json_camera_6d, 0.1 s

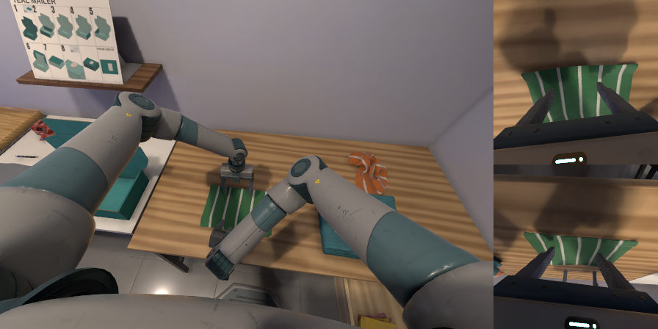R -43 256 801, 11 -7 99, -98 -20 10, 104. L -42 125 901, -1 69 73, 100 7 -4, 105. Base. Head 8 52. Camera 1649, 0 -61 -79
{"right": {"position": [-0.043, 0.256, 0.801], "rotation": [-0.190, 0.978, 0.086, -0.975, -0.198, 0.099], "gripper": 0.104}, "left": {"position": [-0.042, 0.125, 0.901], "rotation": [0.079, -0.724, 0.686, 0.997, 0.067, -0.044], "gripper": 0.105}, "base": [0.000, 0.000, 0.000], "head": [0.141, 0.908]}

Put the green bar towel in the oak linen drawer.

{"right": {"position": [-0.051, 0.257, 0.808], "rotation": [-0.116, 0.988, 0.102, -0.988, -0.125, 0.094], "gripper": 0.104}, "left": {"position": [-0.030, 0.132, 0.910], "rotation": [0.139, -0.729, 0.670, 0.990, 0.120, -0.074], "gripper": 0.105}, "base": [0.000, 0.000, 0.001], "head": [0.141, 0.908]}
